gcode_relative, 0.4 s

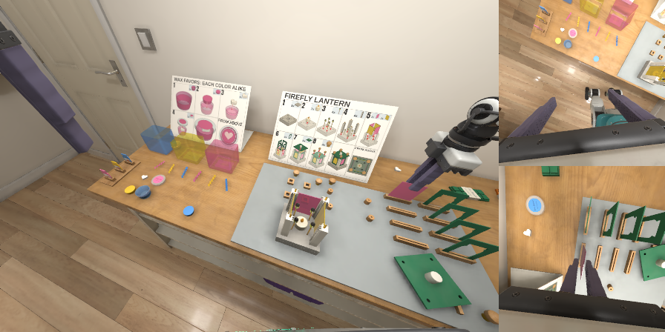R 472 -562 105, 0 0 -100, -93 37 0, 18. L 331 290 403, 0 0 -100, 18 -98 0, 128. Base. Camera 151 -3 543, 70 -3 -72, -4 -100 0

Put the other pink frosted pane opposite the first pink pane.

T1 G91 G1 X0.0 Y0.0 Z0.0 A0.0 B0.0 C0.0 S0.0
